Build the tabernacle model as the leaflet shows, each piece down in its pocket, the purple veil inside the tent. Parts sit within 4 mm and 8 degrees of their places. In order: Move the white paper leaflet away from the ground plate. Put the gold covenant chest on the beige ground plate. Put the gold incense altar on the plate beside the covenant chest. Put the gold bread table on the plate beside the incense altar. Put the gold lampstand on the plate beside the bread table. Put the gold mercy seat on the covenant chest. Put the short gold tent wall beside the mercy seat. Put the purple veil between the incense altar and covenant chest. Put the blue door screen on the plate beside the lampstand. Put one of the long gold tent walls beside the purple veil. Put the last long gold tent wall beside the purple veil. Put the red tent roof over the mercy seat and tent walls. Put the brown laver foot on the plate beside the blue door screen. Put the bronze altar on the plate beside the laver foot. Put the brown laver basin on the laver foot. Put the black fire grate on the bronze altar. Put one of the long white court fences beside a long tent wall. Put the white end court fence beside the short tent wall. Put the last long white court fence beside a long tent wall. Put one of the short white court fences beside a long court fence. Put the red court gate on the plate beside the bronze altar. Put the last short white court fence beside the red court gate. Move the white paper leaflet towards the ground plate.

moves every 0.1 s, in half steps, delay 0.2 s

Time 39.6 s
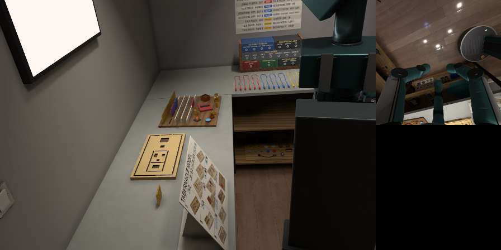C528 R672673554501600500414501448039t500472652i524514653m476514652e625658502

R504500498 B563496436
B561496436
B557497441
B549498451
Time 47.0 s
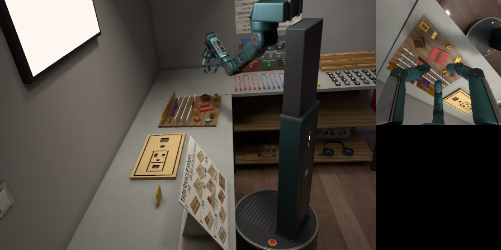C528 R513679760492600496509497400039t500472652i524514653m476514652e546652693

R523534578505514507500
R522530566505512507500
R516522546505508505500
R507514527
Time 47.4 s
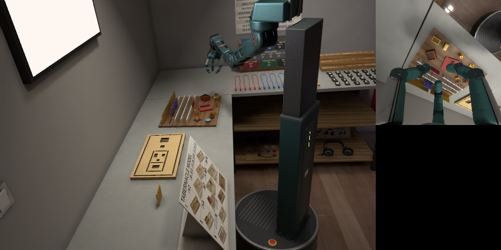C528 R519687778486599499497498400039t500472652i524514653m476514652e550644701

R501506512502502502500
R500502504
hold
hold
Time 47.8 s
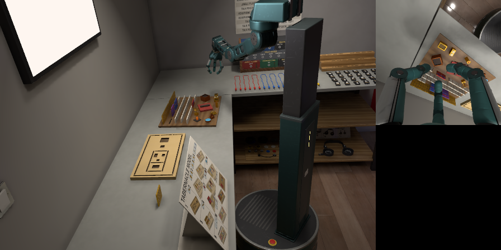C528 R521690785483599501493499400039t500472652i524514653m476514652e551638705

R500502500
R500508500e500508498
R500518500e500520500
R500530498e500532500
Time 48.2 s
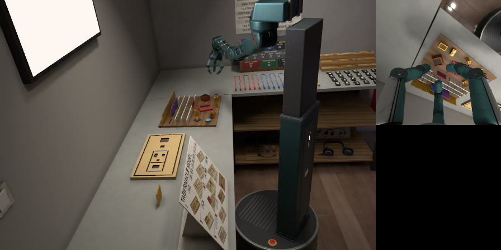C528 R521691785482598501493500400039t500472652i524514653m476514652e552638705

R500542500e500538500
R500552500e500542500
R500548500e500542500
R500542500e498540500
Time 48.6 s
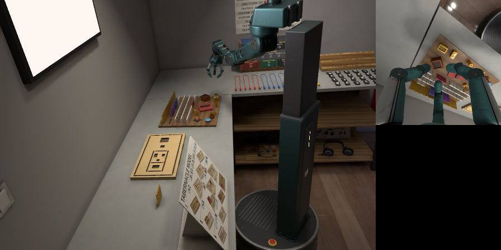C528 R521699785483598501493500400039t500472652i524514653m476514652e552644705

R500538500e498540500
R500540500e500540500
R500538500e500540500
R500538500e498540500
